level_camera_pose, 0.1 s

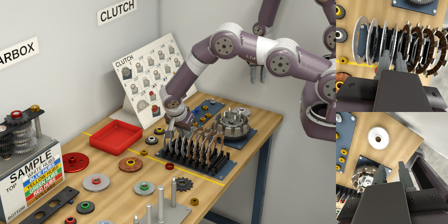R 368 841 1734, 0 100 0, 99 -1 13, 30. L 65 900 1415, 25 88 39, 84 0 -54, 16. Base. Camera 1019, 0 50 87, 100 0 0
R592710684500600500599499513030 L516725604525588539584500446016 B500500500

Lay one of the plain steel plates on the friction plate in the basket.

L516725604525588539584500446000
